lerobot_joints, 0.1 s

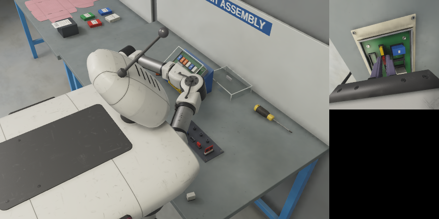R joints -30 105 -95 81 -74 87 19, 437 552 45, 0 0 -100, 100 1 0, 12. Torso joints 553. Base. Camera -74 -537 1044, 39 62 -68, 84 -55 -1
{"j1.pos": -29.5, "j2.pos": 105.3, "j3.pos": -95.2, "j4.pos": 81.2, "j5.pos": -74.2, "j6.pos": 87.4, "j7.pos": 19.4, "grip.pos": 11, "t1.pos": 553.3, "forward.pos": 0.0, "left.pos": 0.0, "turn_left.pos": 0.0}

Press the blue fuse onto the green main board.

{"j1.pos": -29.4, "j2.pos": 106.1, "j3.pos": -94.6, "j4.pos": 80.9, "j5.pos": -73.5, "j6.pos": 88.2, "j7.pos": 19.1, "grip.pos": 19, "t1.pos": 553.5, "forward.pos": -0.1, "left.pos": -0.1, "turn_left.pos": 0.0}
